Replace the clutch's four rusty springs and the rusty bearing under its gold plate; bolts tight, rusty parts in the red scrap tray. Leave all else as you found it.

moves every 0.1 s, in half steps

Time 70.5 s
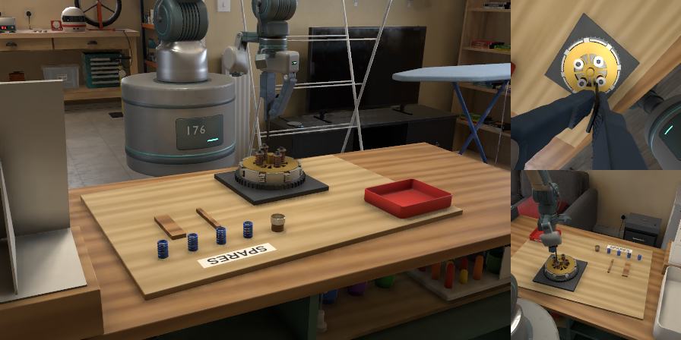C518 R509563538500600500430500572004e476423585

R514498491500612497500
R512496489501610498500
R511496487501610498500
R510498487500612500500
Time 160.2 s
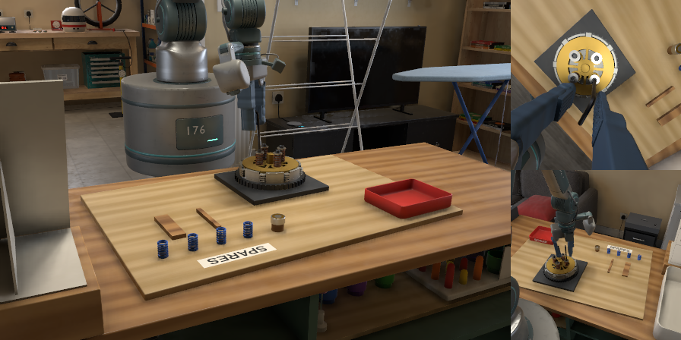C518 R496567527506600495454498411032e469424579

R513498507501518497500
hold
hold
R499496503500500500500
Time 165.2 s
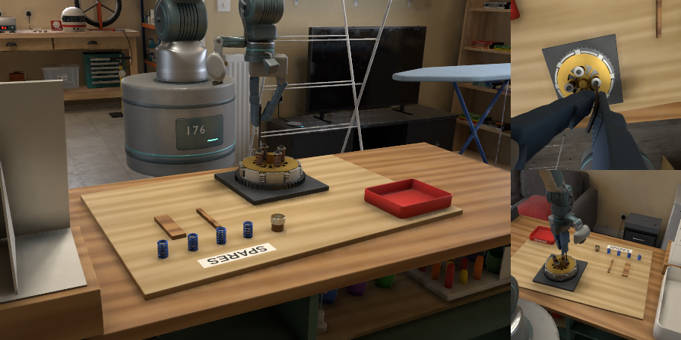C518 R501565529500600500400500507004e473424580

R510498499500608498500
R508498498500610500500
R508498498500610500500
R507498496502610499500
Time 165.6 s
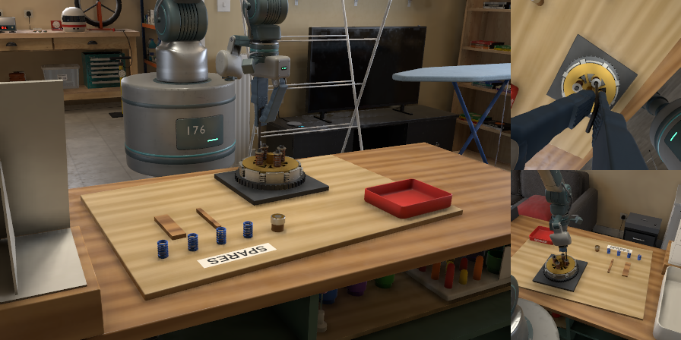C518 R503565529500600500438500578004e474425579

R505498494501612498500
R504498493500612500500
R502496492500612500500
R500496492498612498500
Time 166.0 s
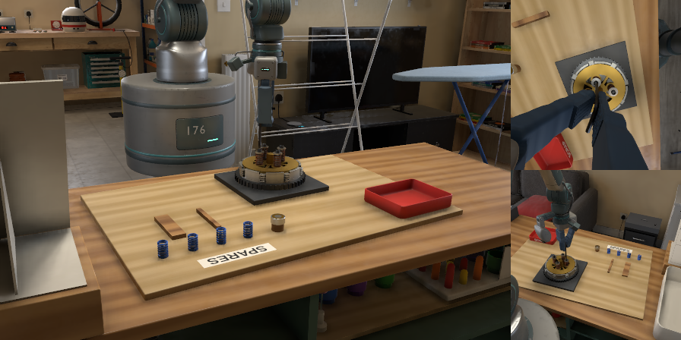C518 R505565527500600501517499598004e474426578

R496498490500612498500
R494498491500612500500
R493498493500610500500
R491498495499610499500
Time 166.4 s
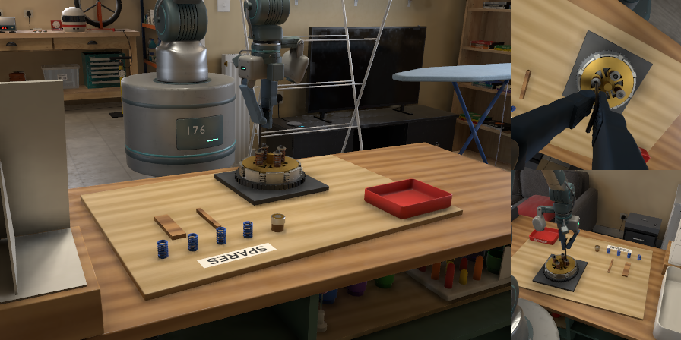C518 R504565525500600500585500553004e474426577

R489498495498612499500
R488496498500612500500
R490496501500610500500
R490498503498610498500
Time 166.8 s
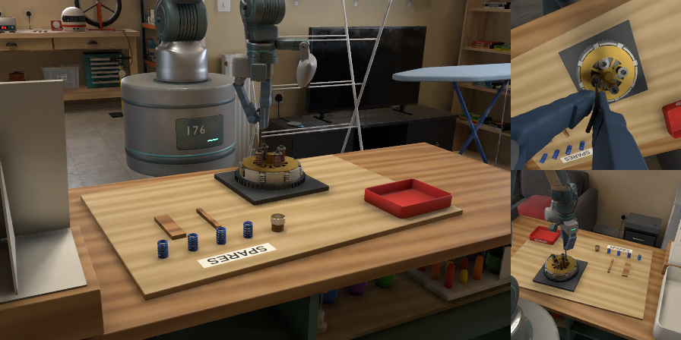C518 R501565524500600500596500471004e473426577

R489498505498610499500
R489498508500612500500
R491498511500614500500
R493498510500612500500
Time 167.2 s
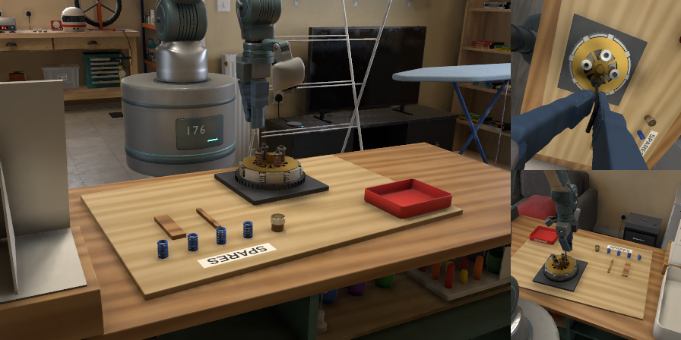C518 R499565525500600500542500409004e472425578

R495496511500606500500
R498498510500588500500
R498498508500564500500
R498498504500534500500
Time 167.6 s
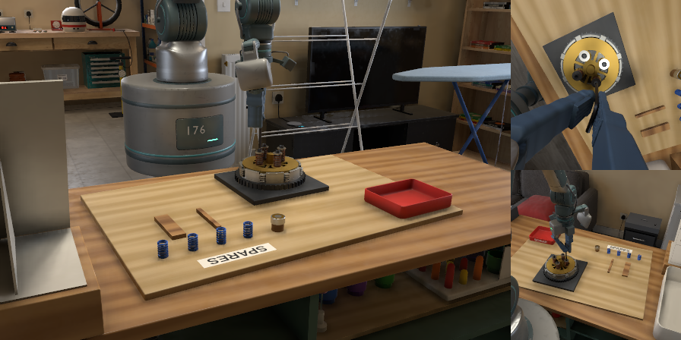C518 R499565527500600500477500403004e472425578

R498498502500512500500
hold
hold
R499498502
R499502504
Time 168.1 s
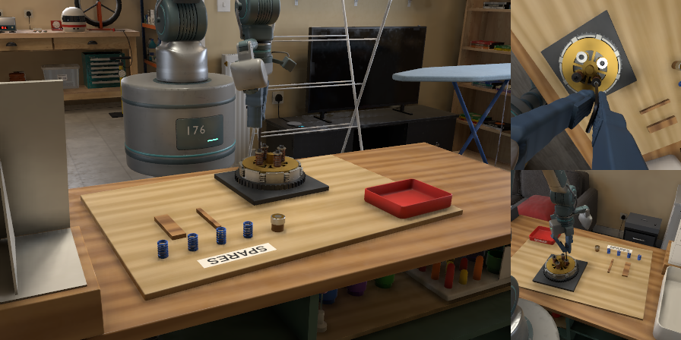C518 R499565527500600500472500404004e472425578

R499506504
R499508502
R498506501
R499502502
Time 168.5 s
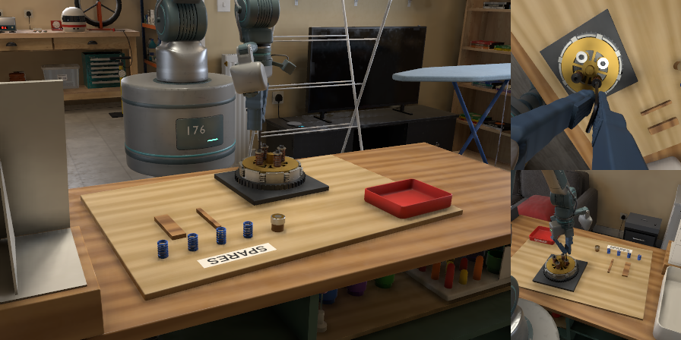C518 R499567527500600500472500404004e472425577

R499500502500502500500
hold
R501500502500496500500
R499500498500472500500
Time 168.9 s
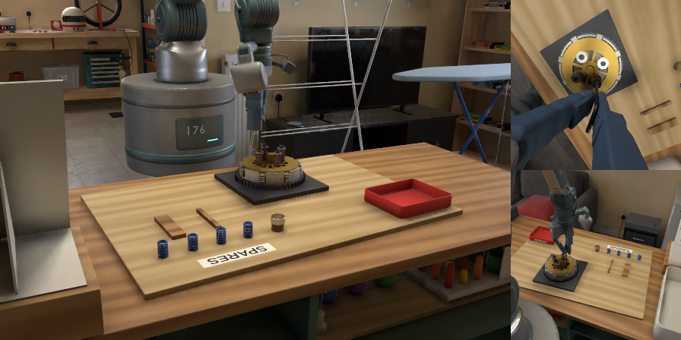C518 R499567527500600500475500403004e472425577

R499500496500444500500
R501500494500420500500
R502500494500404500500
R505500492500394500500
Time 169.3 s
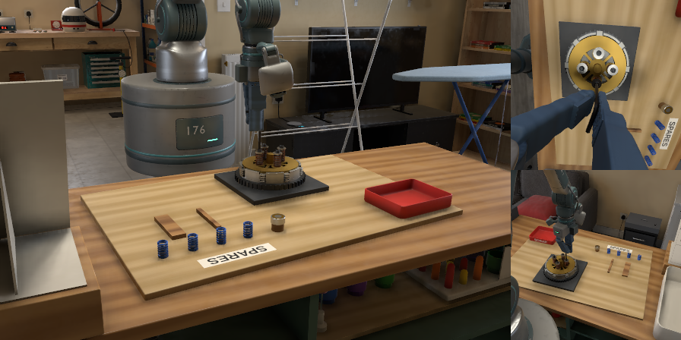C518 R499567525500600500537501407004e472426576

R506500493498390499500
R507500495498390499500
R508500496500392500500
R510498500500392500500
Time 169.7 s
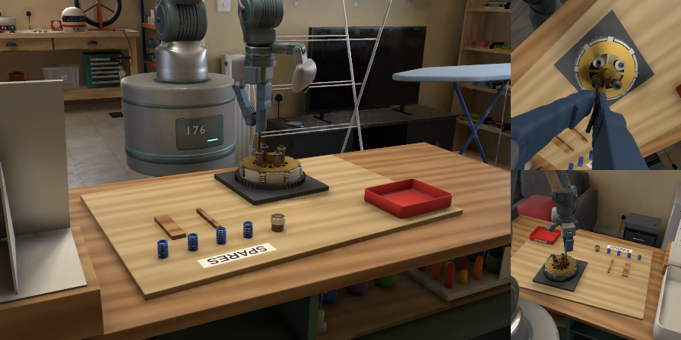C518 R501567524500600500593500463004e473427576

R510498502500392500500
R509498504500392500500
R510498505500394500500
R509498507500394500500
